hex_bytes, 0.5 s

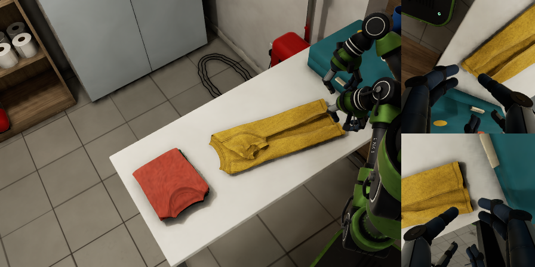R 335 998 856, -1 99 -10, 99 2 11, 30, tips 0 -24 145, 12 24 147, -12 23 147. L 325 1010 732, 1 98 21, -88 -9 47, 30, tips 0 24 145, 12 -23 147, -12 -23 147. Base. Camera 1136, -9 81 58, 99 12 0

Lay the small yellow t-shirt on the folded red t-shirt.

80D80E804800800800C208008008008008008008008008007EF7FC8077FD807801C448008008008008008008008008007C2213B7F
